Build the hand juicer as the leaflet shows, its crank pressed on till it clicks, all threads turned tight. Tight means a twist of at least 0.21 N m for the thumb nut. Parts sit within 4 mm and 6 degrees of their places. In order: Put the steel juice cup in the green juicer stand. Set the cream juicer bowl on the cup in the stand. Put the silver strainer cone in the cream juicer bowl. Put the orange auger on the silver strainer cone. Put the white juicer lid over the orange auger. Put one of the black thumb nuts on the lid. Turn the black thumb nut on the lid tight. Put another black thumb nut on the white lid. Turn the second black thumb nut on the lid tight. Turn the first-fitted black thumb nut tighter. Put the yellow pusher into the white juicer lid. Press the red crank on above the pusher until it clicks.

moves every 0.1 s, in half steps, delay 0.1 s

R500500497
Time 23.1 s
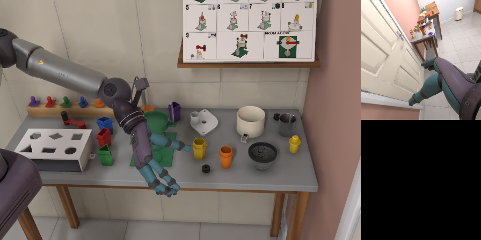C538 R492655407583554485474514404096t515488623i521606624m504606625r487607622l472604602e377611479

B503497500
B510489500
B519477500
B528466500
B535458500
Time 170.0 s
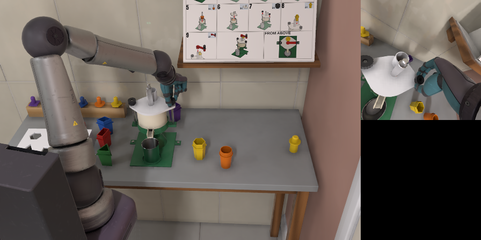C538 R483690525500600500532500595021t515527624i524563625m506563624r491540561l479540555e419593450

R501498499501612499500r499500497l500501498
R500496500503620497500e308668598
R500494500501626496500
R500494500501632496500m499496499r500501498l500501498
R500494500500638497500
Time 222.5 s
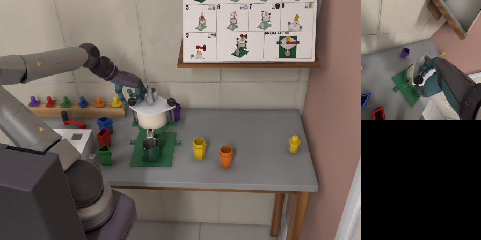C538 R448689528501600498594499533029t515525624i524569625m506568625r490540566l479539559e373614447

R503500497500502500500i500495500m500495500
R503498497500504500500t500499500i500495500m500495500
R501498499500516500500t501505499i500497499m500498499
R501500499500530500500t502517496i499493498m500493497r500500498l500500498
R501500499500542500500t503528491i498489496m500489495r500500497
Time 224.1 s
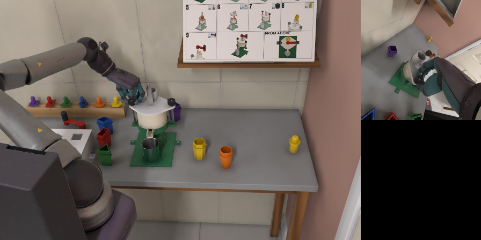C538 R448690528501600498600499494018t510530623i524562625m506564625r490541557l479540552e369626456

R504498496500536500500t512529489m500485493r499501499l500501499
R504498496500544500500e505538539
R504498496500538500500
R503498494500526500500t513530488m498484493r500501500
R503498494500514500500
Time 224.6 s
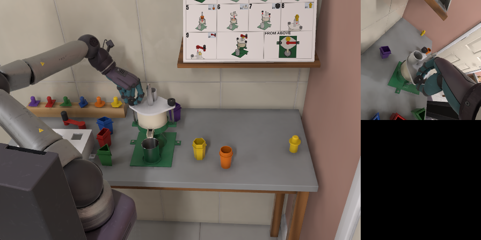C538 R448689528501600498596498472018t510529624i524562625m507564625r490542556l478542551e369631461

Rt514530488
hold
hold
R503498494500518500500
R504498496500532500500
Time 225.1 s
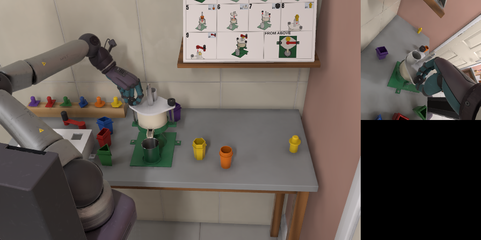C538 R448689528501600498595498468018t512529624i524562625m505563625r490543556l478542551e370632462

R504498496500546500500
R503498497500550500500
R503498494500552500500t514530488m500486493
R503498494500550500500
R501498493500538500500
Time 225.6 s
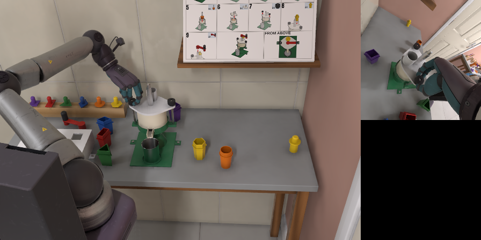C538 R448689528501600498584498445018t510529624i524561625m505564625r490543556l478542551e373635468

Rt517530488i497486495
hold
Rt517530487m501488495
hold
Rt518530487i496484494
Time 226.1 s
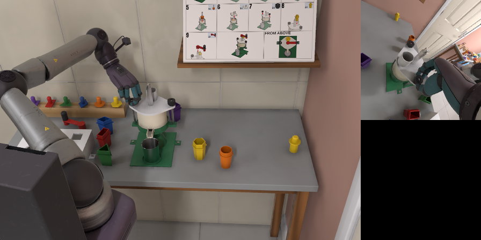C538 R447689527501600498574498433017t511530624i525563625m506562624r490543556l478542551e375637471

R504498498500510500500
R506498500501522499500
R506498500501534499500
R506498500501540499500
R506498500501542499500
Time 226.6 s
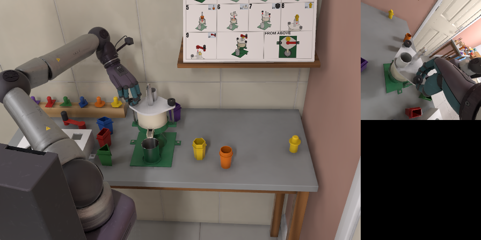C538 R447689527502600498566497425018t510530624i524563625m506562625r490543556l478542551e377638473

R504498498501544501500
R503498497501538501500
R501498496500526500500
R498498496t502525490i498487495m499485493
Rt488511496i499492497m499488495
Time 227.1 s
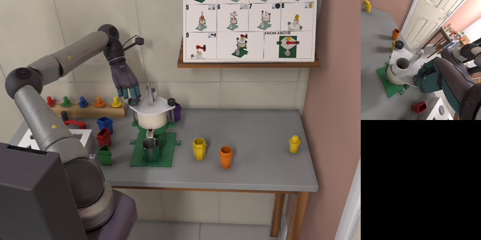C538 R449690527502600498546497411000t530551615i522557624m506560624r490543556l478542551e383640479

Ri499490496m499488495
Rt489506499
R493496502i499489496m500487494
R493486502t490507498m500487494
R492474500t490507497i499488496m500486494
R489466501i498487496
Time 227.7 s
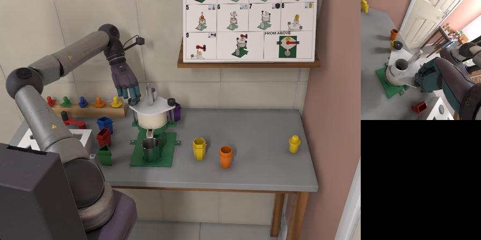C538 R449689527502600497545497411000t529553617i523557624m506559625r490543556l478542551e383640479

R486462498t490508496m500485493
R489474498i498486494
R496486496501500501500t493510496i498485495m500493497
Rt489485506i501500500m501509506r500500502l500499502
Rt489489507i501496501m501506507r500498510l501497509
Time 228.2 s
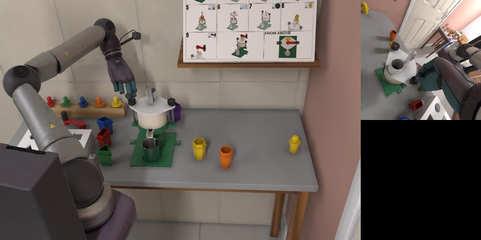C538 R447684527501600498545497411000t526551618i522557625m506545619r490543556l478542551e383637477

Rt490491506i501495500
Rt496486502i500508500m500514502r500499504l500499504
Rt499483500i500517500m500519500r500500502l500500502e503494500
Ri500516500e506486497
hold
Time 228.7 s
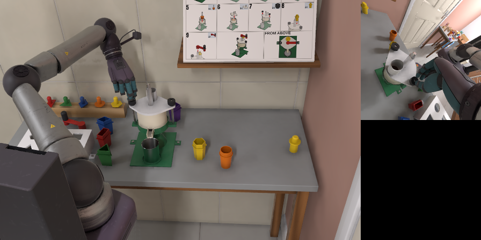C538 R447684527501600498545498411021t515529625i524566626m507565625r490541565l478539559e383636477

Re508482497
hold
R501498499500496500500
R503498497500488500500
R500498497500478500500
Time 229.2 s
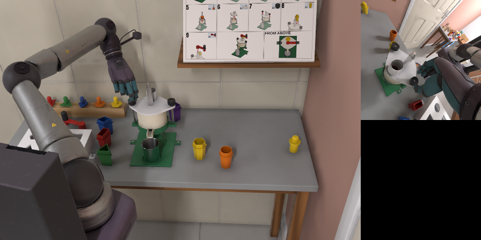C538 R447684527501600498546498411032t515524624i524571626m507570625r490541566l478539560e384633476

R500498497501468501500
R500498497501460501500
R501498496501456501500
R501500496500454500500
R501498499500452500500
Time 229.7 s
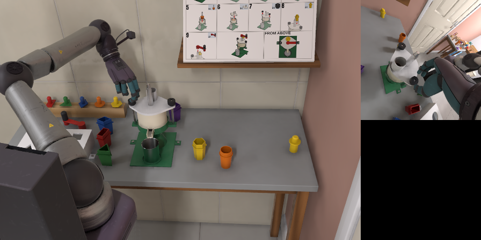C538 R447684527501600499566499425032t515524624i524571626m507570625r490541566l478539560e379630470

R501498499501452501500
R501498499501450501500
R501498496501450501500
R500498497501450501500
R500498497500452500500
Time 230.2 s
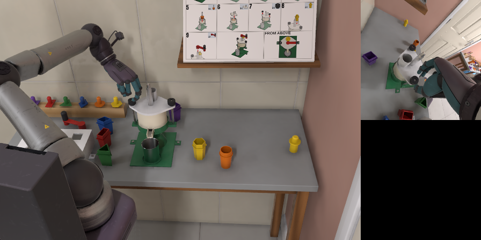C538 R447684527500600499587500451032t515524624i524571626m507570625r490541566l478539560e375624462

R501500499500454500500e485478460
R501500499501458499500
R506504500503466500500
R507512501501476501500
R507526501
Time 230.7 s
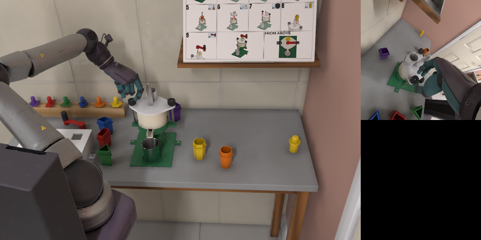C538 R447684527500600500597500477032t515524624i524571626m507570625r490541566l478539560e373621456

R507534501500494500500
R504528498
hold
hold
hold
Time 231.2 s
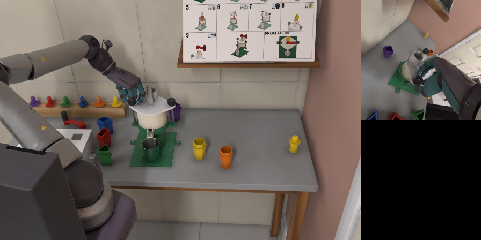C538 R448689528500600500598500482032t515524624i524571626m507570625r490541566l478539560e373621456

hold
hold
hold
R501498499
hold
hold
Ri500499500m500499500
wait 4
R500498497t500505500i500493500m500495500
hold
R500498497500502500500i500493499m500495500
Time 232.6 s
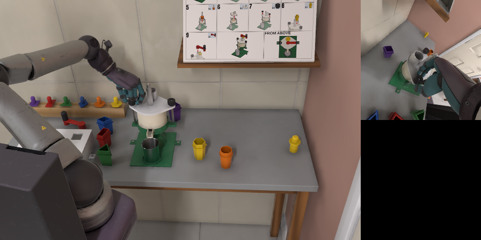C538 R448689528500600500598500482024t515527624i524565626m507566625r490541566l478539560e373621456

R501500499500504500500t500499500i500498499m500495500
R501500499500516500500t500506499i499495499m500497499
R499500499500530500500t501518495i499490497m499493496r500500498l501501498
R499498499500542500500t502522493i498488496m499491495r500500497
R500498497500546500500l501500497
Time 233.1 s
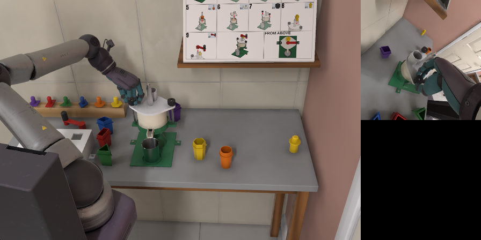C538 R448689528500600500596500473020t514529624i524564626m506564625r490541565l479539559e373623458

R501498496500548500500i498487496m500490496r500500497l501500497
R501498496500546500500t506522493i498486496m500488496r500500497
R501498496500534500500t507525491i497485495m499486494l500500498
Rt509528490i496485495m499485494r500500497l500500498
Rt511528489l500500498
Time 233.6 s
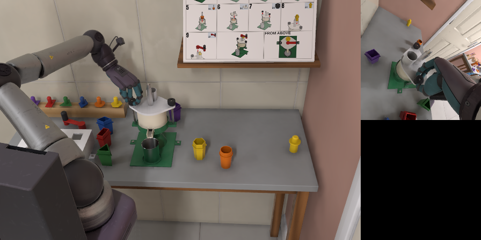C538 R448689528501600500584499446018t510530623i525562625m507565625r490540560l479539555e376628466

Rm499484493r500501497l500501498
Rt513528489l500501498
hold
R500498494501510501500t513528489i497484494r500501498l500501499
R500498494501526501500
R500498494501532501500t514528489l500501499
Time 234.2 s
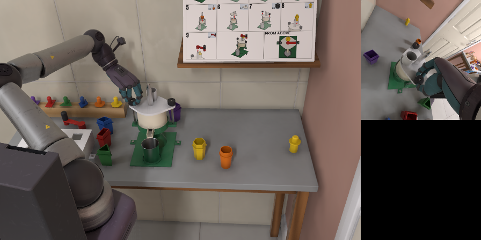C538 R448689528501600500583500444018t510530624i525562626m507565625r490542557l478541552e376629467

hold
Rt516528489r499501499
R500498494499506501500t517529488i495485494
hold
Rt518529488i495484494
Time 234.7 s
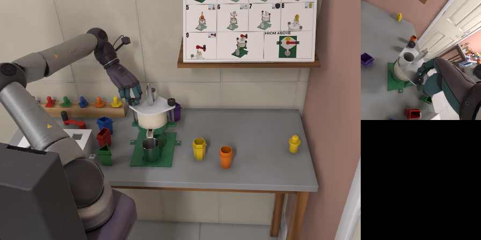C538 R448689528501600500576500434018t509530623i526561625m507565625r490543556l478541551e377630469

Rt514522492i497487495m499489495
R501498499t504508499i499495499m500497499
Rt498499500i501500500m500502501
Rt499497500i500502500m500504501
Rt500495500i500504500m500506500
Rt503493500i499508499m500508499r500498504l500499504
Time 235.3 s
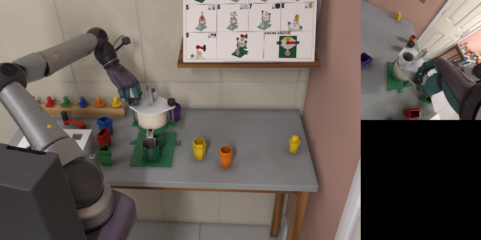C538 R447689528500600500575500434022t509528624i526564626m507565626r490543556l478541551e378630469

Rt504496500i499507499m500504499r500499504l500499503
Rt504498500i499503499r500498507l501498506
Ri499500500m499499500l501500503
Rt502501500r500500504l500501503
Rr500500502l500500502
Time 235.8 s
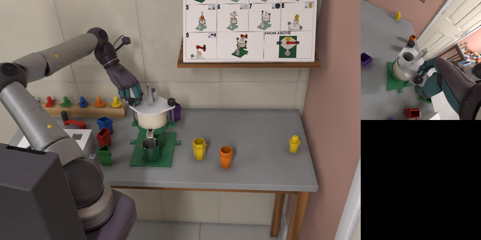C538 R447689528500600500575500434033t514523624i524571625m506571625r490540563l478540557e378630469

Rr500500502
hold
R503486497r500500502l501500501
R504462496503500500500l501500501e501492496
R515444487506498497500t500498500i500502500m500502500
R527438473508498494500l500499501
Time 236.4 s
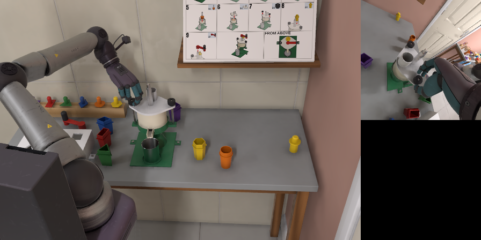C538 R448686528500600500575500434032t515523624i524571625m506571625r490540566l479540559e378629468

R552444452514496488500i500501500
R576452431520494483500
R596466415524494479500
R610480408527496476500
R617498409529496475500
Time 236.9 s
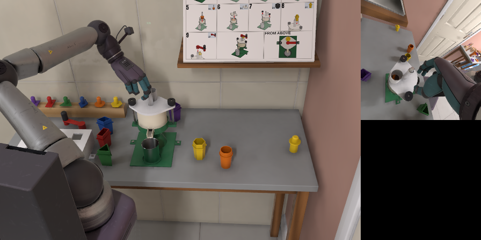C538 R461677517509599512577501436036t515522624i524572625m506573625r490540566l478539560e374622459

R623514415529498475500
R628526422526498478500
R631534430523498480500
R633542440520500483500
R635548447515500487500
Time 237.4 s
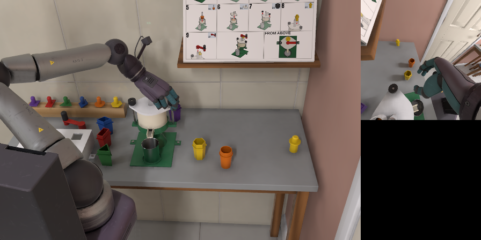C538 R486680503523593530578501438036t515522624i524572625m506573625r490540566l478539560e377619458

R637550457511500491500
R638552464
R640554473
R641554479
R644554485500498500500
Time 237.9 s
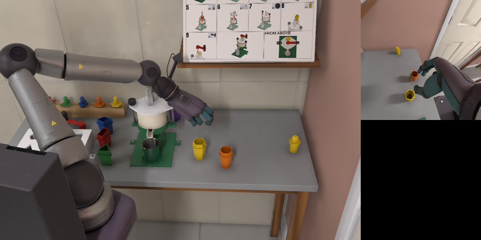C538 R510689496527590535578501438036t515522624i524572625m506573625r490540566l478539560e393615469

R644554487497496500500
R645552492497496503500
R644552496497494503500
R646552497497492503500
R644550499499488501500
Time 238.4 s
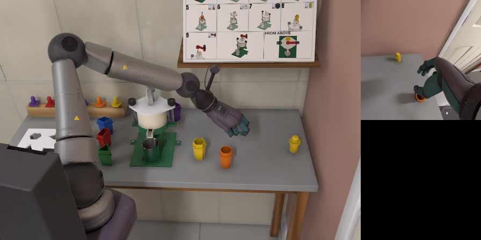C538 R541701494525591534580501440036t515522624i524572625m506573625r490540566l478539560e429617481

R646550500499486501500
R644548502500486500500
R639546502501484499500
R628540502503484500500
R609534502503486500500
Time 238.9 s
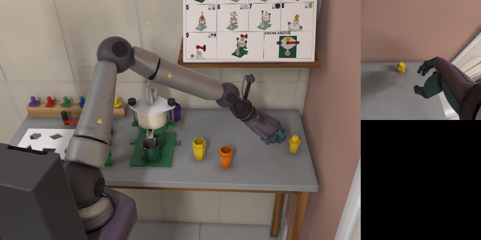C538 R569711495521591535586500448036t515522624i524572625m506573625r490540566l478539560e458623479

R591526501504488498500
R567518501504490498500
R538510500
R517504499
hold
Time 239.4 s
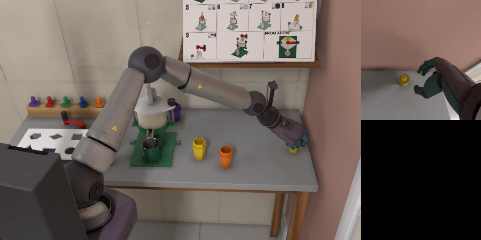C538 R584715495518591538589501455036t515522624i524572625m506573625r490540566l478539560e472626474

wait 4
R497498500
hold
hold
hold
R505498515499500499500
R513500531
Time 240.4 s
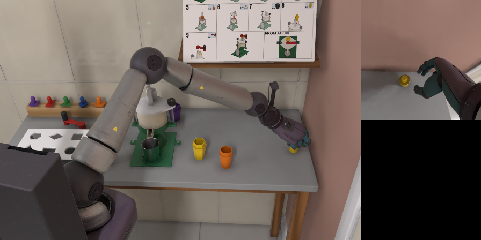C538 R584715496519590538589501455036t515522624i524572625m506573625r490540566l478539560e472627474

R518504543
R519512544t500504500i500495500m500496500
R518524540
R514534535m500496500
R511538526t500503500i500495500m500496500
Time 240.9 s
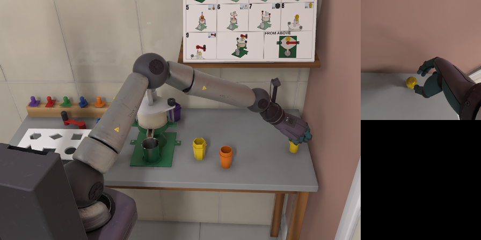C538 R587717503519591538589500455030t515524624i524569625m506570625r490540566l478539560e473634478

R508532518t500503500m500496500
R505520510i500495500m500496500
R502510504499498499500t500503500i500495500m500496500
Rt500503500i500495500m500496500
R499500499500500500500t500503500i500495500m500496500
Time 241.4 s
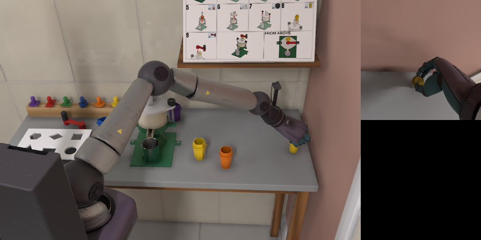C538 R589723507519591538589500455020t515528624i524562625m506564625r490540566l478539560e475640480

Rt500498501i499500500m500496501
Rt500498500m500496500
Rm500495500
R499500499t501508498i500495499m500500499r500500499l501500499
Rt501514497i500493498m500499499r500500497l501500498
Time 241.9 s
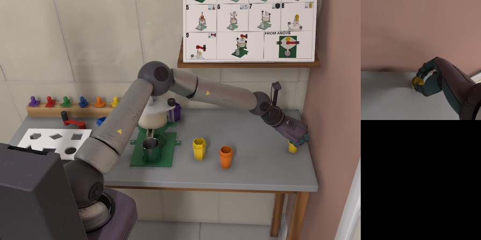C538 R589723507519591538589500455019t515526625i523561626m506558625r490540566l478539560e475640480

Rt501519496i499491498m500497498l501500497
R498488493t501511498i499494499m500497499r500500497
R499470483500502500500t501511497i499493498m500496498r500500497l501501497
R498448463499504499500t501509497r500500497
R496430437499508499500r500500497l501501498
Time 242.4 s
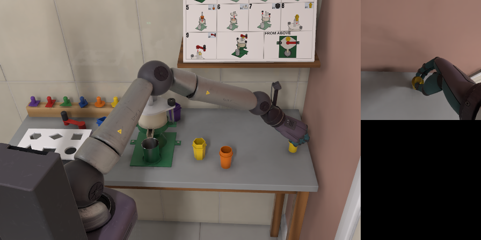C538 R589722506519591537589500455015t515530624i524560626m506560625r490540563l479539557e475639480

R489414411500508500500r500500497l500500498
R479404392499508501500i498494498m500497499l500500498
R468398395t502511498r500501497l500500498
R459398414499500501500
R448396447499494501500
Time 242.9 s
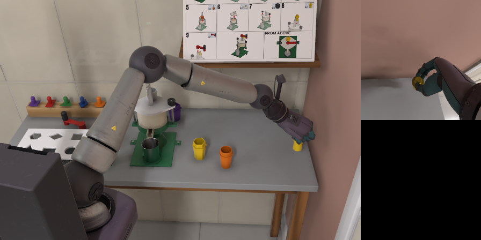C538 R586704488521591536587500450015t514529624i524559626m507560625r490541558l479540553e469619471

R437392480499486501500t503513496i499493497m499496498r500501499l500501499
R423386514497478500500t503511497r500501499
R411382541497470500500
R402382560499466501500t502510498m500497499r500501499l500501499
R396384573499466501500i498493498
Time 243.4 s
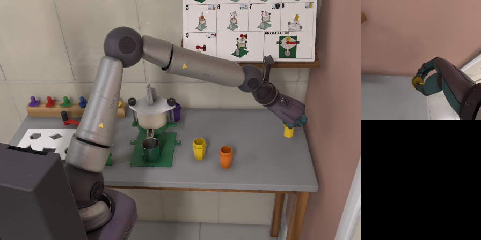C538 R574684486517592537591499459015t515530624i524559625m506559624r490542557l478541552e458605462

R392388577500466500500
R388392582500468500500t502512497i498492498m500496499r499501499
R382398582500470500500t502511497m500497499e420460454
R378402578500472500500t502510497i499492497e423466454
R373406574500474500500
